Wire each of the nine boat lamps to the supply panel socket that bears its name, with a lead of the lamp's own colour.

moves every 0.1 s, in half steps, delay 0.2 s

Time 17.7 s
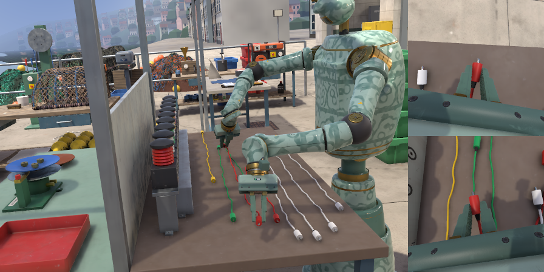C515 R515634700484582554596501528016e558551721 L531634502492582443401500513016e607578530

R497430495500468500500 L495430506500532500500
R497436495500472500500 L498438506500528500500
R497446495500478500500 L498446506500524500500
R498462496500484500500 L498462506500518500500
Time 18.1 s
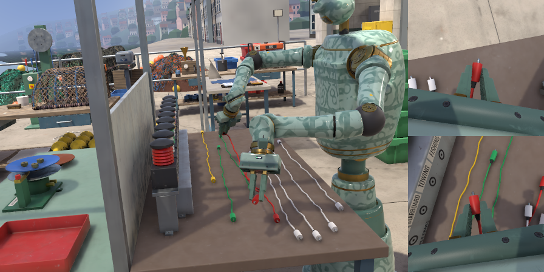C515 R514617699470582549585500552016e559539728 L530617504478582447408500539016e613571522

R500476497500488500500 L497476503500510500500
R500488500 L500488500500504500500
R500496500
hold
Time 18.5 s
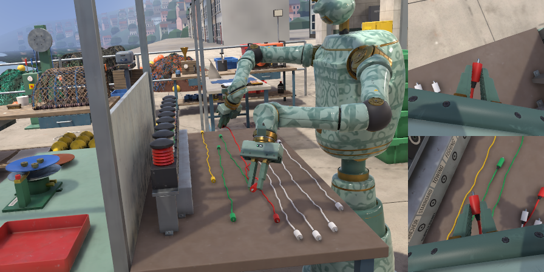C515 R513610698465582545579500561016e560532731 L529610505472582450413500549016e616566519

hold
hold
B500499500
L500498500 B502493500
B506481500
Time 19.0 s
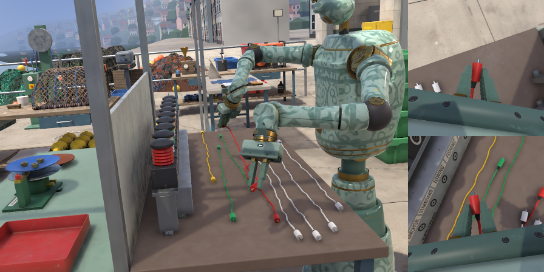C515 R513610698465582545579500561016e560532731 L529610505472582450413500549016e616566519

R499500504500500500500 B511468500
R496502510 B514456500
B516448500
B518444501
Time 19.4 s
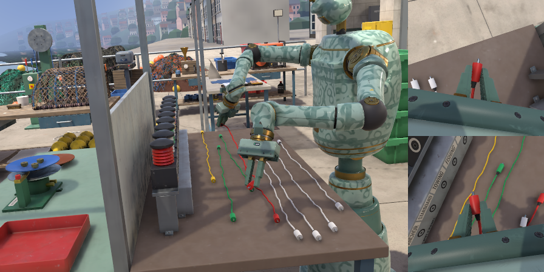C515 R512609702465582545579500561016e557532738 L528610509472582450413500549016e613566527

B518444501
R501500499 L500500500 B517447500
B515453500
B512462500
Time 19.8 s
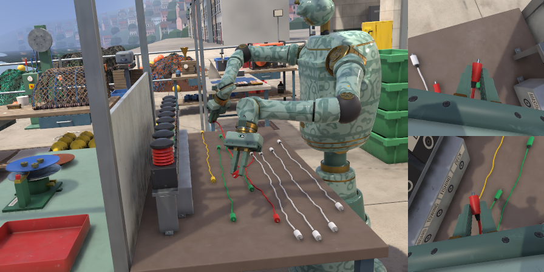C515 R501610728465582545579500561016e548532762 L518609535472582450413500549016e604566550

B508474500
B504488500
hold
hold
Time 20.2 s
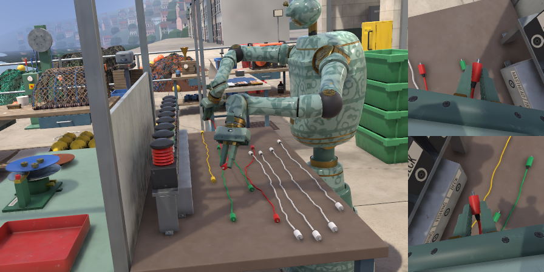C515 R495610745465582545579500561016e542532778 L511609552472582449413501549016e598566566

hold
hold
hold
hold
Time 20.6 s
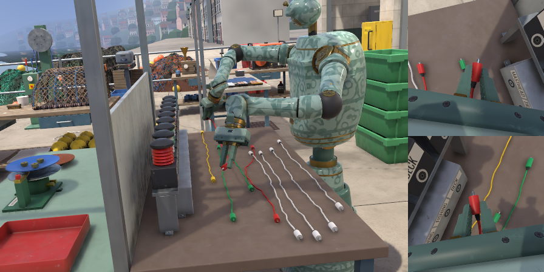C515 R495609745465582545579500561016e541532779 L511610552472582450413500549016e598566567

R500502497500496500500 L499500510500502500500
R497508497500490500500 L496498529500506500500
R494518500500482500500 L492496551500512500500
R492524500500476500500 L489496570500516500500
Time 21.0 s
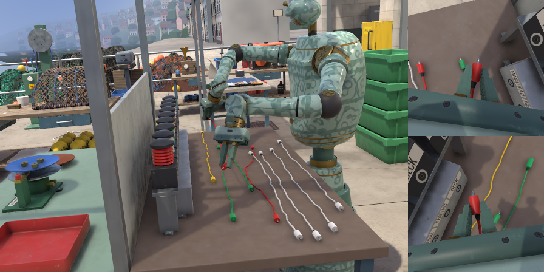C515 R495610745465582545578500562016e541532779 L511610553472582450413500549016e598566567

R489530498500470500500 L485498589500518500500
R486532495499466501500 L483500600500522500500
R487534497499464501500 L481498606500524500500
R487534497499464501500 L481496606500522500500
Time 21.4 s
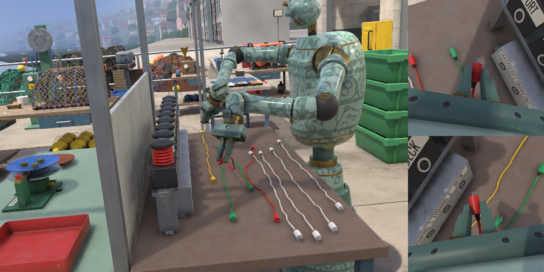C515 R493615745458582538566499575016e542534781 L508609568466582453419500558016e595569569

R487536497500464500500 L482496604500522500500
R487536497500464500500 L482498607500524500500
R488534495499464501500 L482498607500524500500
R488534495499464501500 L482498604500522500500
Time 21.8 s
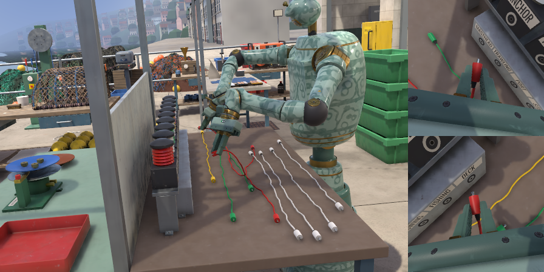C515 R490623744449582525544500590016e543539785 L504609591459582460430500572016e588575576

R488536495500464500500 L484498606501522499500
R488534495500464500500 L484498606503524500500e460512545
R491530495499468501500 L484498606501524501500e460510548
R491524498499474501500 L482498607500524500500e459510555
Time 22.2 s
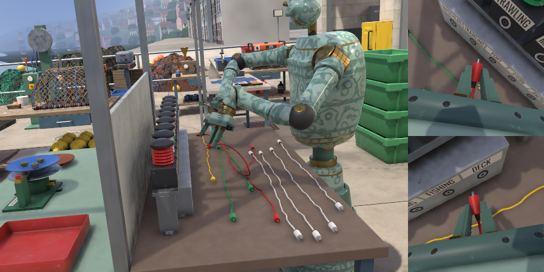C515 R487631743444582510518500598016e545544789 L500609614453582467444501583016e579580586

R494518498500480500500 L482498607500524500500
R497512497500488500500 L484496606501522501500
R501506499500494500500 L485496604501522501500
L484498606500524500500
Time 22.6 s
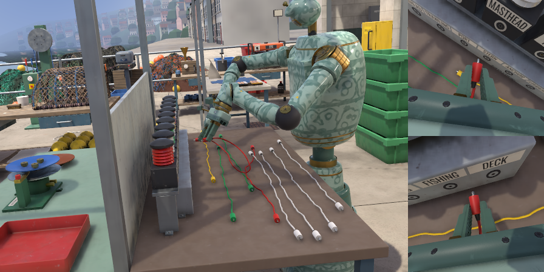C515 R485637742443582498497500600016e547548791 L495608638448582476460501592016e570582598

L482498607500524500500
R500498500 L482496604501524501500
L476500594501522501500e472486555
L466502577501520501500e473480548
